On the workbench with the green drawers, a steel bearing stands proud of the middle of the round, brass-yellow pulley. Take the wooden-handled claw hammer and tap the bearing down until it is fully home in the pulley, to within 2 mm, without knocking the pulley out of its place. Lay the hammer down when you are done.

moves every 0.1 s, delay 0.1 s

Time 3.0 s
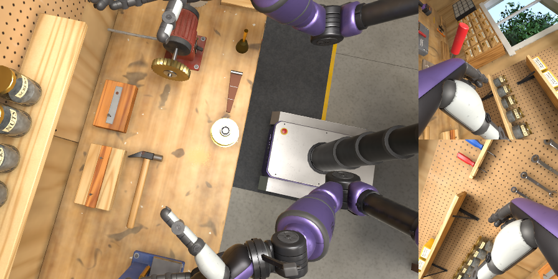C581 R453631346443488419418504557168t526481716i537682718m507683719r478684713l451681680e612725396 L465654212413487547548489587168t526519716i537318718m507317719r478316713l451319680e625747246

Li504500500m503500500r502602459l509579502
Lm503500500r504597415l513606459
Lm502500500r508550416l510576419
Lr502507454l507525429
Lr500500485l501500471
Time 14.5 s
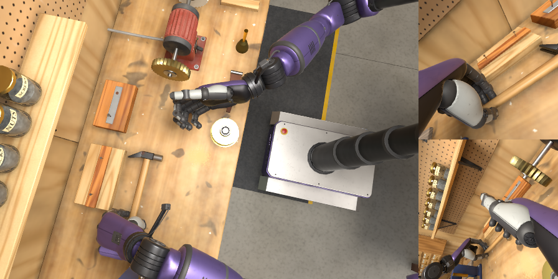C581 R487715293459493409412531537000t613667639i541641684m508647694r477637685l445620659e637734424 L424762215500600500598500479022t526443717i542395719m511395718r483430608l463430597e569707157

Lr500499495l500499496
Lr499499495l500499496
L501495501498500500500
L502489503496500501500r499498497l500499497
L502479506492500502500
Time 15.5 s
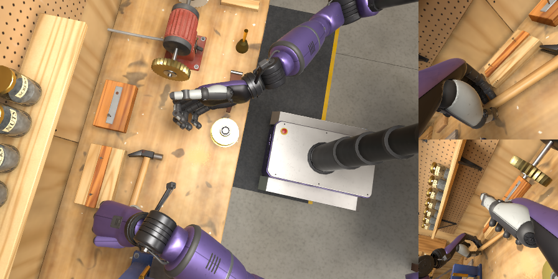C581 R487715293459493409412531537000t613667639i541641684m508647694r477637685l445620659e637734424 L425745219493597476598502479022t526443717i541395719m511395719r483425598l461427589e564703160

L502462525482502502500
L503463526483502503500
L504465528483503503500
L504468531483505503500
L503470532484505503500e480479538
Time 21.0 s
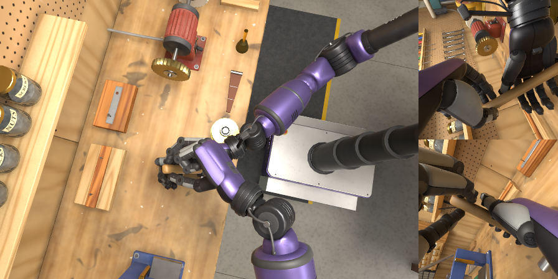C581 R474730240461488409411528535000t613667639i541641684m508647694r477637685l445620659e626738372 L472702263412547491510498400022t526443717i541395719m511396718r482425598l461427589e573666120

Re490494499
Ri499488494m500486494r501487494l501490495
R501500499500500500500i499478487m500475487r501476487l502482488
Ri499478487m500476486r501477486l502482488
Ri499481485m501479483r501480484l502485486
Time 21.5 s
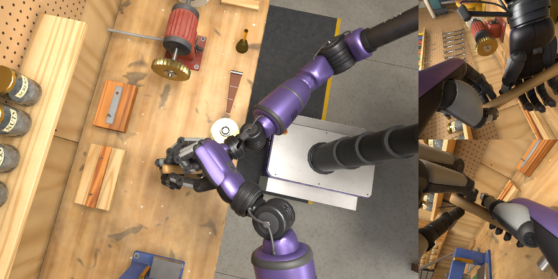C581 R474730240461489409411528535000t613667639i540623674m508627684r478618675l446605650e625737374 L472702262412547491510499400022t526443717i541396719m511396718r482425598l461427589e573666119

Ri499483484m501482482r501484482l501494495
Ri500486483m500484481r500486481l500503503
Ri500489482m500487480r500488481
Ri500490482m500489480r500489481
Ri501489482m501488479r500489480l500501501
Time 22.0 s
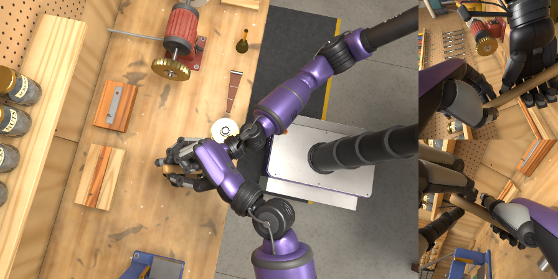C581 R474730240461489409411528535000t613667639i539598646m508599652r479592644l447601647e625737374 L472702263412547491510499400022t526443717i541395719m511396718r482425598l461427589e573666120

Ri500502503m500488479r500490479
Ri500503504m500491483r500493483l500497498
Ri500500499m500500501r500500501
Ri500499499m500501500r500500501l500497497
Ri500499498l501497497
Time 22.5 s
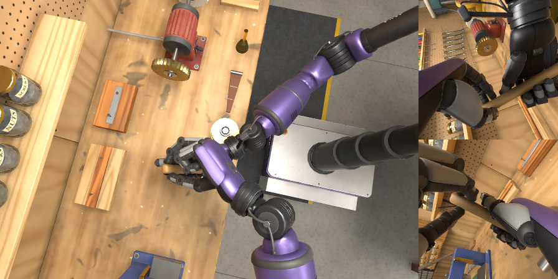C581 R474730240461489409410528535000t613668639i539593643m509587633r479582624l447599645e625737373 L472702263412547491510498400022t526443717i541395719m511395718r482425598l461427589e573666120

Ri500499498m500500499r500500499l501497497
Rm500500499r500500499l500497497
Ri500499497l500497497
R500503498i500499497m500499497r500500498
R499507496r500500498 Lt500475492i498513495m499511496
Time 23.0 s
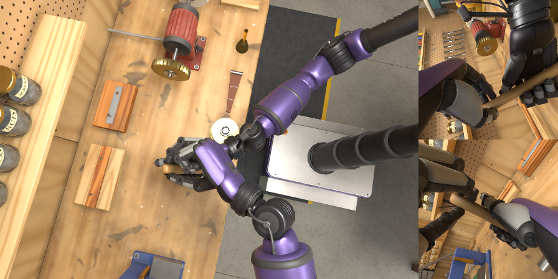C581 R474730240461489409410527535000t613668639i539592642m509587632r479581622l448594640e625737373 L472702263412547491510498400022t526443717i541395719m511395718r482425598l461427589e573666120

R499508497i500499497r500500498l500499499 Lt500489497i499506498m500504498
Ri500499497m500500497r500500498 L502501501t500500499i500499500m500499500l500500501
Rm500500497r500500498 Lt500501499i500497500m500497500l500500501
R501503499i500499497r500500498l500499499 Lt500501499i500496500m500496500l501500500
Rm500500497r500500498 L502500501t501501500i500495500m500495500l501500500
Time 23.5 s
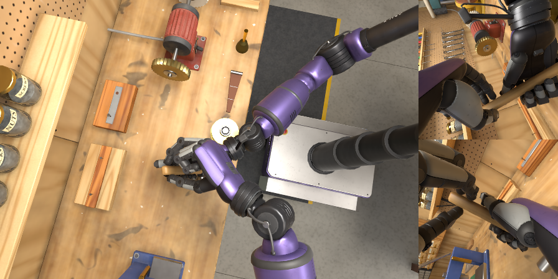C581 R473732239461491408411527535000t614667638i539591640m509585630r479581620l448593639e623736373 L472703262413548491510498400028t526448717i541394719m511394718r482425598l461427590e573666119

Ri500499497 Lt501507500i500489500m500489500r500503506l502503504
Rm500500497r500500498l501499499 Lt501515500i500484500m500484501r500502506l501501506
Ri500499497 Lt500516500m500487501r500503512l501501507
Rm500499497r500500498l500499499 Lt500506500r501502509l500501504
Ri500499497l500499499 Lt500499500m500498500r501499506l500501503
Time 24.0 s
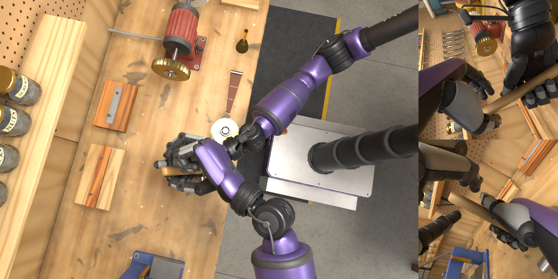C581 R473732239461492408410527535000t614667638i539589639m509584629r479580619l449591638e622736374 L472703263413548491510498400062t526465717i541376719m511376719r482429608l461429596e573666120

Rr500500498 Lr500500504l502503506
Ri500499497l500499499 Lr499500504
Rm500500497r500500498 Ll501501504
Rl500499499 Lr500501502l500500502
Ri500499497
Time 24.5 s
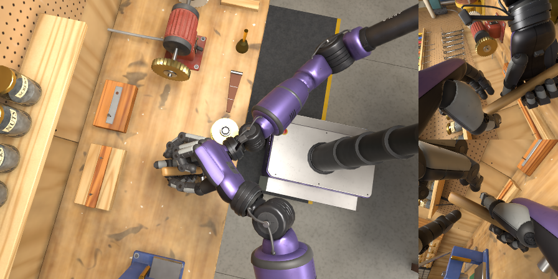C581 R473732239461492408410527535000t614667638i539588638m509584629r479580619l448590636e622736374 L472703263413548491510498400060t527462717i541376719m511375719r482429615l463432603e573666120

Rr500500498l500499499
Rm500500497 L502500500
Ri500499497l500499499 L510495500
Rr500500498 L520488499
Rl500499499 L528477498
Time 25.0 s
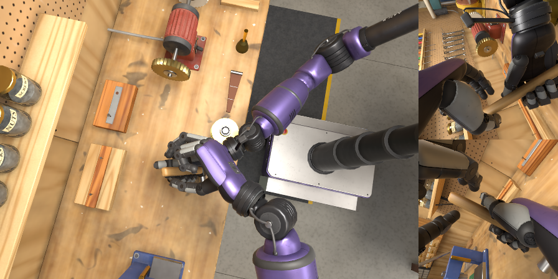C581 R473732238462493408410527535000t614667638i539587637m509583628r479580619l448589635e622735374 L474701263413548491509498400060t527462717i541376719m511375719r483430616l462432604e573666119

Ri500499497m500500497 L528468495500500500500e497483497
R503501499499499502500l500499499e497497494 L519461491e497477496
R506501495502497503500r500500498e485489506 L510460488e497476496
R510501492504495506500i500499497m500500497e485489508 L504464487
R516502489506492508500l501499499e488491507 L503469489
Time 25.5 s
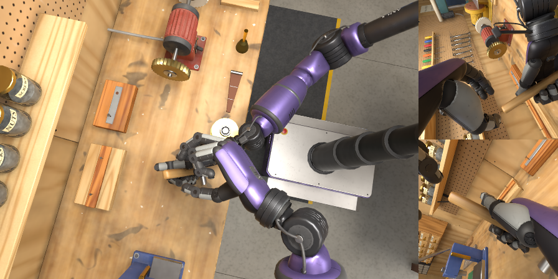C581 R474733237464494407409525534000t614668638i539586637m509583628r479579618l448587634e619733377 L484685259412547492509499400060t527462717i541376719m511375719r483430616l462432604e575657114

R519502487507490509500r500500498 L502475491
R519503488508489510500i500499497m500500497 L501482494
R521503489508489510500l500499499 L501491496
R522504490508489510500e493494504
R522505491508489510500i500499497e493493504
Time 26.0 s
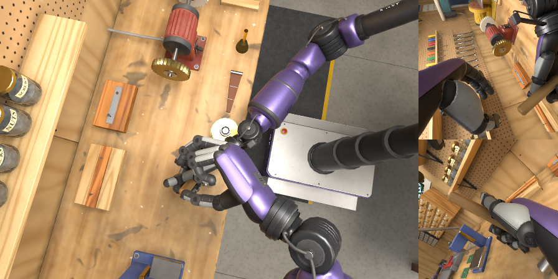C581 R486733230483504402401503517000t614668638i538585636m509583628r479579618l449586633e614729384 L485673255413548491509498400060t527462717i541376719m511375719r483430616l462432604e577650111

R522506492509489510500l500499499e489489506
R521506494509490509500
R521507496508490509500
R522507498508489510500i500499497l500499499
R522506498509489510500m500500497
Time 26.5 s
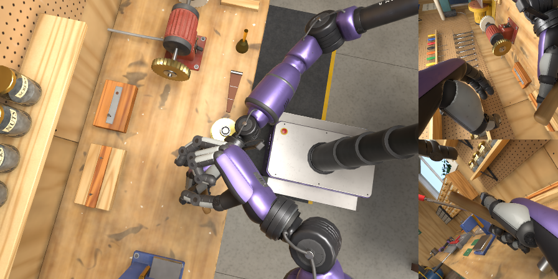C581 R498736225501518402402483496000t614668638i538584635m509582628r479579618l449585631e609724389 L485673255413548491509499400060t527462717i541376719m511375719r483430616l462432604e577650111

R521504501510489509500
R521501504510488509500r500500498l500499499
R522497507510488510500m500500497
R524495509511488510500i500499497r500500497e475465519
R527489516511488510500l500499499e474459528
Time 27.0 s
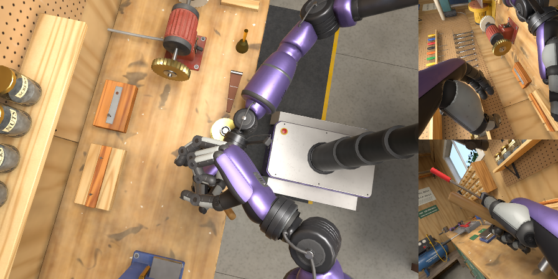C581 R510738226514534407409468475000t614668638i538583635m509582627r479578618l449583630e602715399 L485673255413548491509499400060t527462717i541376719m511375719r483430616l462432604e577650111

R529484526511487511500
R529481534511487511500i500499497m500500496
R530482536511487510500l500499499
R529488538510487509500 L502500500
R527496540509488507500i501500496
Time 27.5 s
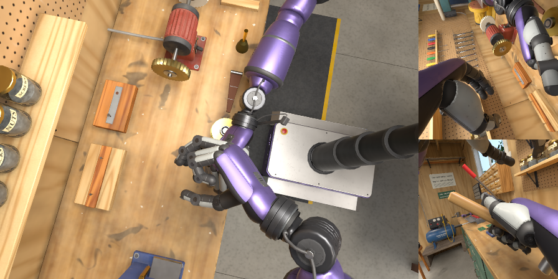C581 R524733240521550416420459456000t613668638i538582634m509581627r479578617l449582629e594695420 L485673255413548491509499400060t527462717i541376719m511375719r483430616l462432604e577650111

R526501542508488506500l500499499
R526502542508489506500
R525502541508489506500i500500497r500500497e507483526
R524502538507490506500l501499499e508486523
R519507531506492504500e506491516
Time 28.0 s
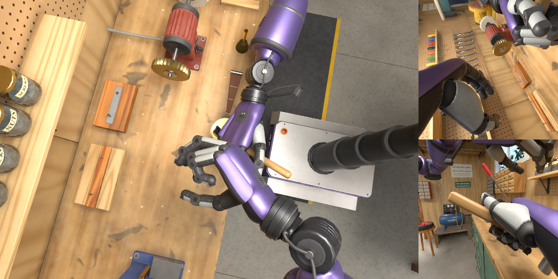C581 R539734265525563427435455439000t613668638i539581634m509581627r479577617l449581628e598682441 L485673255413548491509499400060t527462717i541376719m511375719r483430616l462432604e577650111

R514513522505494502500e505500507
R508516512504495501500l500499499e502506498
R503515504e499509492
R500509501
R501503500l500499499
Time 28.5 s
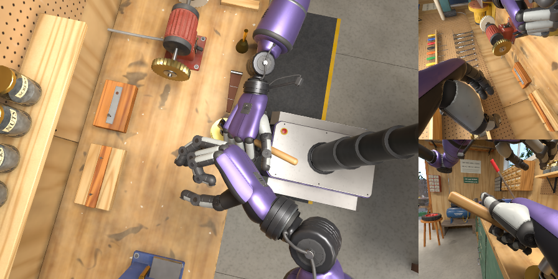C581 R544741273528567431440456433000t613668638i539581634m509581627r479577617l450579626e603683447 L485673255413548491509498400060t527462717i541376719m511375719r483430616l462432604e577650111

hold
hold
Rl500499499
hold
R501499501
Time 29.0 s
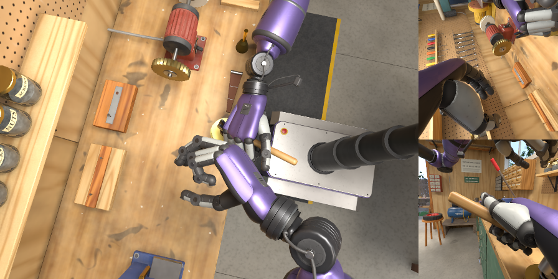C581 R544742273528567431440456433000t613668638i539581634m509581627r479577617l450578625e603684447 L485673255413548491509498400060t527462717i541376719m511375719r483430616l462432604e577650111

R500498502l500500499
hold
hold
Rl500500499
hold
R502486500502498506500
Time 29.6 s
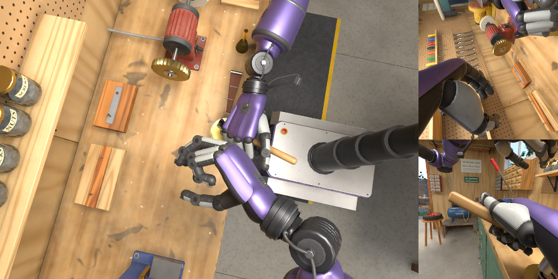C581 R544741274528567431440456433000t613668638i539581634m509581627r479577617l450578624e603683447 L485673255413548491509498400060t527462717i541376719m511375719r483430616l462432604e577650111

R504453500504495519500l500500499
R505431500506493527500
R506448500505494520500i500500496m500500496
R504490500503497505500l500500499
R498540501500502488500e502533487
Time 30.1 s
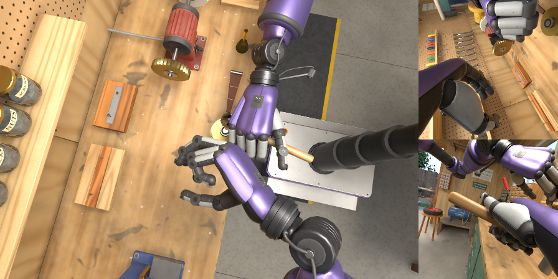C581 R544722274514575435457445428000t613668638i539581634m509581627r479577617l450578622e599665452 L485673255413548491509498400060t527462717i541376719m511375719r483430616l462432604e577650111

R494571502496506476500i500500497e510563480
R497586501495507471500l500500499e518580475
R502544500497504486500e511546485
R505475499501500510500
R505438498499496519500i500500496r500500497l500500499
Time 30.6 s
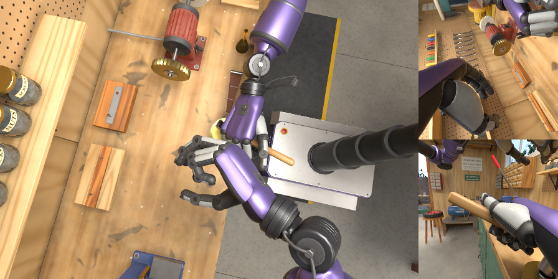C581 R544745275528570435442458430000t612668638i538581633m509580626r479577616l450578621e600680446 L485673256413548491509498400060t527462717i541376719m511375719r483430616l462432604e577650111

R504422498502493523500
R504450499503494514500
R503491498502498501500l500500499
R499541500498502486500i500500496e503538487
R496572502495506476500e512569481
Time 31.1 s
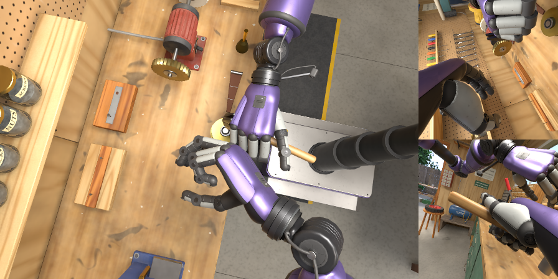C581 R545721274512577437460446426000t612669638i538580633m509580626r479576616l450578620e597661451 L485673255413548491509499400060t527462717i541376719m511375719r483430616l462432604e577650111

R497587502494508472500l500500499e519584476
R501543500497505486500
R504476499502500509500i501500497m500500496
R504438498500495518500i501500497l500500499
R505423498502493523500r500501497
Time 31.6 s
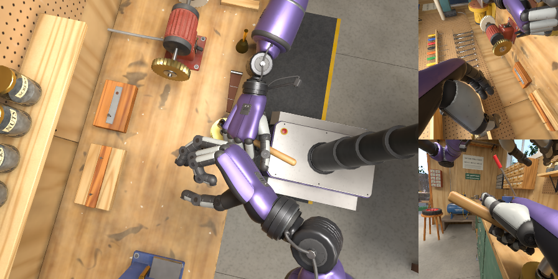C581 R544745274526571434442457431000t612669638i538580632m509580626r479576616l450578619e600677447 L485673255413548491510498400060t527462717i541376719m511375719r483430616l462432604e577650111

R505449499502494515500
R504491498501497502500l500500499
R498540500498502486500
R495572502496506475500i500500496
R497587502494508471500l500500499
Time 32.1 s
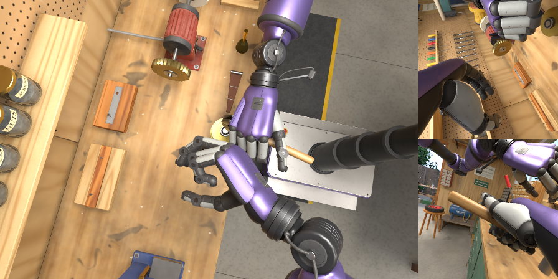C581 R544728274517576437455449427000t612669638i539580632m509579625r479576615l450578617e596663450 L485673255413548491509499400060t527462717i541376719m511375719r483430616l462432604e577650111

R501543500496505487500
R504476500502500510500i500500497r500500497
R504438497499495518500l500500499
R504422498501493522500
R505450499503495514500
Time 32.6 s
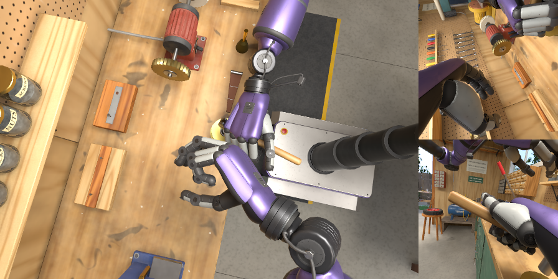C581 R544735274520573434450450429000t612669638i538579632m509579625r479575615l450579616e598671449 L484673255413548491509499400060t527462717i541376719m511375719r483430616l462432604e577650111

R503491499501498502500l500500499
R499540499498501487500i500500496e502539487
R495573502495505476500e508568480
R496586502494508471500l500500499e515580477
R501543500497505486500e510545487
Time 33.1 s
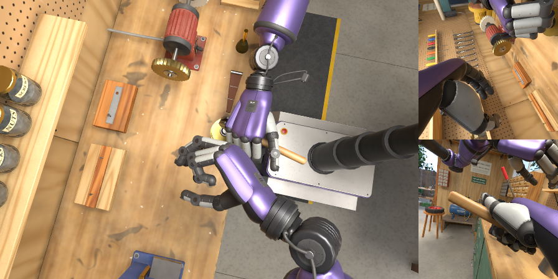C581 R544733274520575436452451427000t612669638i538579631m509579625r479575615l450579615e597669447 L485673255413548491509499400060t527462717i541376719m511375719r483430616l462432604e577650111

R505476499502500509500i500500497m500500496l500500499e497486504
R505438497499495518500r500501497l500500499e497472511
R504423499501493523500e490451510
R505450500502495515500l500500499
R504492498501498502500
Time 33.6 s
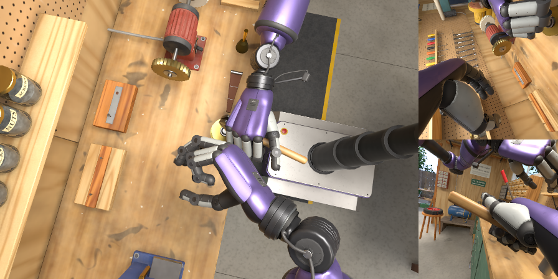C581 R543731274517574435453448429000t611669638i538578631m509578624r479575615l450579613e597662450 L484673255413548491509499400060t527462717i541376719m511375719r483430616l462432604e577650111

R498541499498502486500i501500496l500500499e501538486
R494574502495506475500e507566480
R496588503494508471500l500500499e513579477
R502538501497504488500i500500496
R502498500500500500500l500500499 L503500499
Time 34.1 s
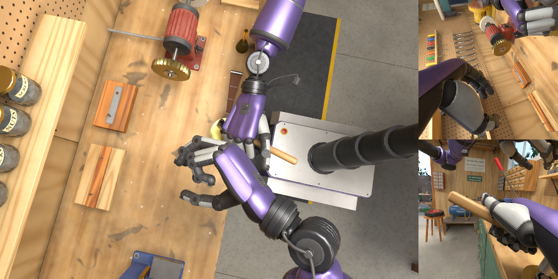C581 R544746274530568433442457431000t611669638i539578630m509578624r479575614l449579612e598676445 L484674255413548491509498400060t527462717i541376719m511375719r483430616l462432604e577650111

Ri500500496m500501496r500501497
Rl500500499
hold
Rl500500499 L503499500
hold
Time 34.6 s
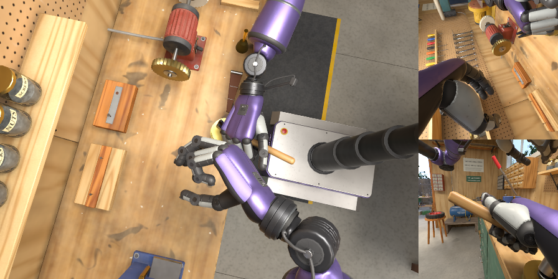C581 R543746274530567432442456431000t611669638i538577630m509578624r479574614l449579611e598677445 L484674255413548491509498400060t527462717i541376719m511375719r483430616l462432604e577650111

R503490499501500504500
R504473499502498510500l500500499
R505460499503497515500
R506457500504496516500
R506464499504496514500
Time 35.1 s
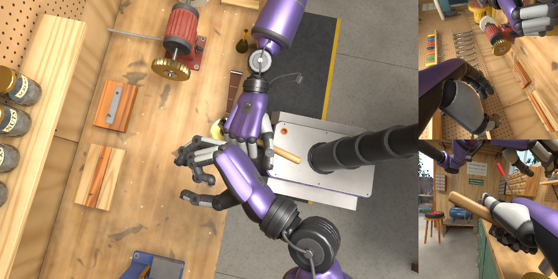C581 R544739274525570433447452430000t611669638i538577630m509577624r479574614l449578610e597671448 L484674255413548491509498400060t527462717i541376719m511375719r483430616l462432604e577650111

R503471499504496511500l500500499
R502482500503497507500
R501492500
R502498500
hold
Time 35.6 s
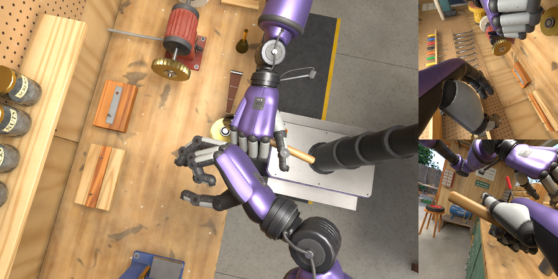C581 R545724274513577437460446426000t611669638i538577630m509577624r479574614l450578610e595656450 L485673255413548491509498400060t527462717i541376719m511375719r483430616l462432604e577650111

hold
hold
R502500500
R502500499
hold
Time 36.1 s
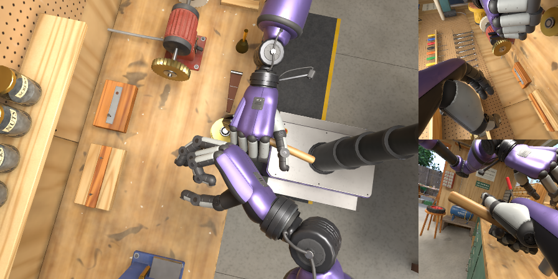C581 R545724274514576437460446426000t611669638i538577630m509577624r479574614l450578610e595658450 L485673255413548491509498400060t527462717i541376719m511375719r483430616l462432604e577650111

hold
hold
R501505501502501500500
R499534501500504490500
R497565501498507479500
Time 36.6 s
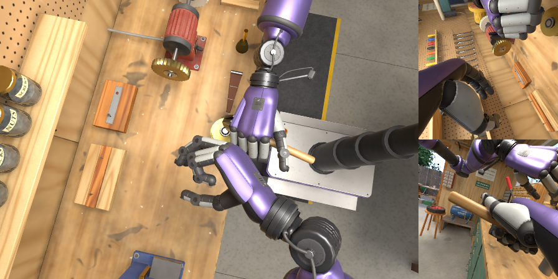C581 R545724273514576437460446426000t611669638i538577630m509577624r479574614l450578610e595657450 L485673255413548491509498400060t527462717i541376719m511375719r483430616l462432604e577650111

R497585502496508473500e514579479
R499549502e512552487
R503481501502500508500e499492503
R501501498499500498500i500500496r500501497l500500499 L503499498
hold
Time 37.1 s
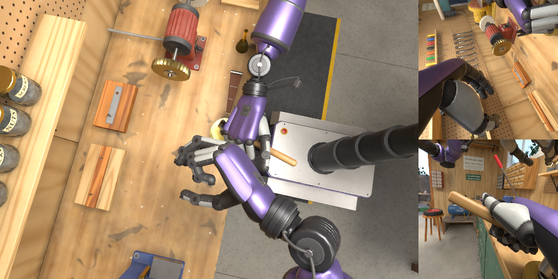C581 R545747274528570434443457430000t611669638i538577630m509577624r479574614l450578610e597675445 L485673255413548491510498400060t527462717i541376719m511375719r483430616l462432604e577650111

hold
hold
R502499500
R502491500501500503500
R502475501502498509500
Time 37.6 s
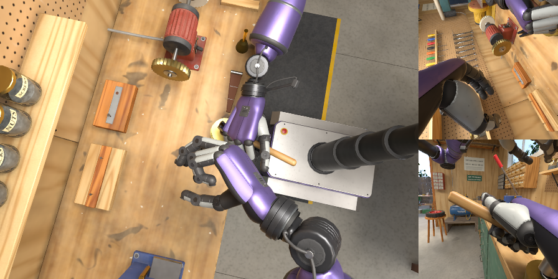C581 R545747273530568433443457430000t611669638i538577630m509577624r479574614l450578609e598677445 L485674255413548491509498400060t527462717i541376719m511375719r483430616l462432604e577650111

R502460501503497514500
R503455501504497515500
R504460501504496514500
R503468501503496511500
R502478501502497508500
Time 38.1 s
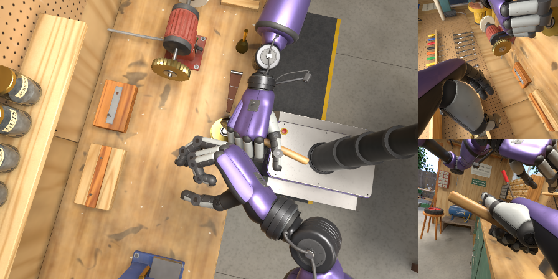C581 R545729274516575436455448428000t611669638i538577630m509577624r479574614l450578609e596662450 L485673255413548491509499400060t527462717i541376719m511375719r483430616l462432604e577650111

R501489500
hold
hold
hold
R501504501501500499500
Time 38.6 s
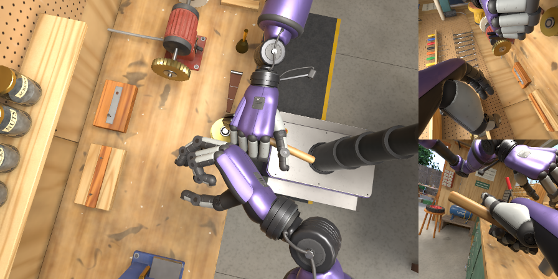C581 R545724274513577437460446426000t611669638i538577630m509577624r479574614l450578609e595657450 L485674255413548491509498400060t527462717i541376719m511375719r483430616l462432604e577650111

R502507500501500498500
R502506500
R500508500500501499500
R498535501499504489500
R498568502498507478500e509562482
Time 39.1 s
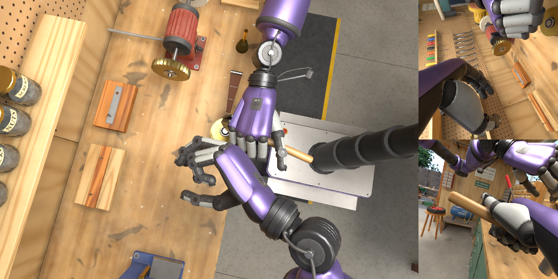C581 R545727274516575436458446427000t611669638i538577630m509577624r479574614l450578609e596661450 L485674255413548491509498400060t527462717i541376719m511375719r483430616l462432604e577650111

R498580502497508475500e514572479
R501526501499504493500e506528492
R504460501503499514500m500501496r500501497l500500499e493469509
R505426497500493522500e494463511
R504438498502493518500e491461506
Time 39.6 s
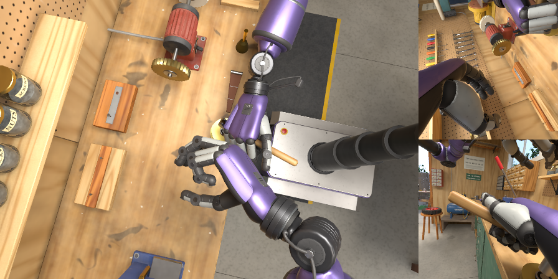C581 R545742274523572435447453429000t611669638i538576630m509577623r479574614l450578609e598672448 L485674255413548491509498400060t527462717i541376719m511375719r483430616l462432604e577650111

R504475500e494484498
R500526500499501491500e502530490
R496565500496505478500e508563482
R496584502494508472500e514579477
R501537500496504487500e509543488
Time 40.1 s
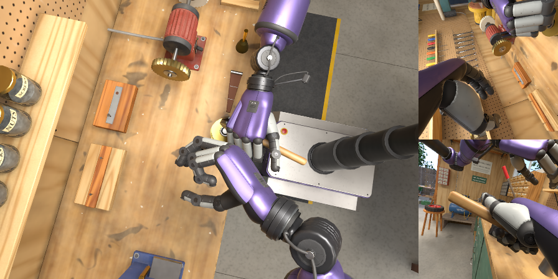C581 R544739274522574436449453428000t611669638i538576629m509577623r479574614l450578609e596668447 L485674255413548491509499400060t527462717i541376719m511375719r483430616l462432604e577650111

R504466500501499512500e497482506
R506429497500495521500i500500496l500500499e495463512
R505432498502494520500e491456509
R505466500502496510500e492476500
R501517499499500494500e500521491
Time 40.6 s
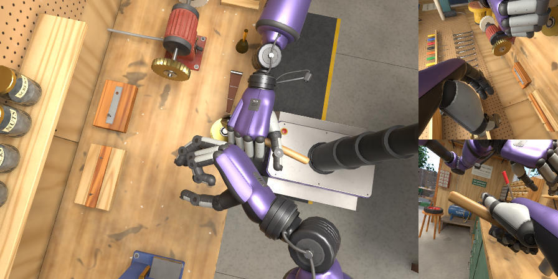C581 R544728274514576436457447427000t611669637i538576629m508577623r479574614l450577609e596662450 L485673255413548491509499400060t527462717i541376719m511375719r483430616l462432604e577650111

R496558500496504480500e507558483
R496583502495507472500e513578477
R500550501e511552485
R504480499500500508500e499493503
R500502499501500498500i501500496l500500499 L503499498
